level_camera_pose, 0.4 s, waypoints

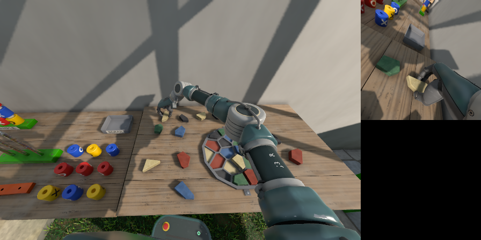R -90 528 516, 0 100 0, -96 0 27, 29, tips 15 25 124, 24 67 125, 6 70 125, -10 40 58, -21 40 53. Base. Camera 551, 0 74 67, 100 0 0
R477632379500600500404500527029t500500500i500500500m500500500r500500500l500500500 B500500500

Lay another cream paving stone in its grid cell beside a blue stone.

R478626379500600500404500527014t502524493i498488497m499487496r500501498l500502498
